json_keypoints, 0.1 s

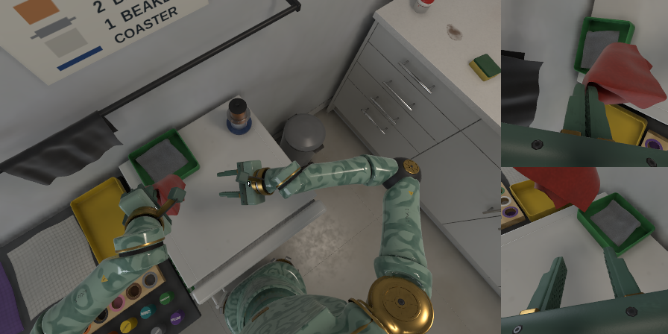R 496 -117 1076, 54 60 -59, 84 -46 31, 44. L 553 43 1177, 66 -14 -74, -75 0 -67, 2. Base. Camera 307 -72 1795, 25 -18 -95, -58 -82 0
{"right": {"points": [430.8, -188.8, 1146.8, 469.1, -102.0, 1066.5, 522.9, -131.4, 1086.3]}, "left": {"points": [474.0, 60.0, 1265.8, 544.9, 43.1, 1169.8, 561.4, 43.0, 1184.7]}, "base": [0.0, 0.0, 0.000]}

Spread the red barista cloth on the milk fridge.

{"right": {"points": [430.2, -191.6, 1124.5, 467.1, -95.7, 1054.6, 521.2, -127.5, 1069.3]}, "left": {"points": [473.4, 60.3, 1272.9, 543.2, 41.9, 1176.2, 561.1, 41.9, 1192.2]}, "base": [0.0, 0.1, 0.000]}
